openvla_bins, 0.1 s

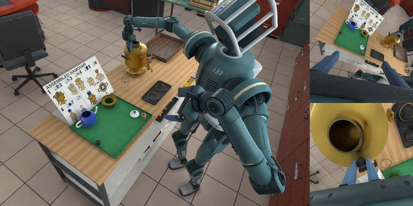R -194 -419 1481, -6 69 72, 65 58 -50, 24. L 75 3 733, -54 3 84, 47 -82 33, 110. Base. Camera 1056, 7 -69 -72

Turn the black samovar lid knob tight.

128 128 128 127 127 129 90 128 128 128 128 128 128 255 128 128 128
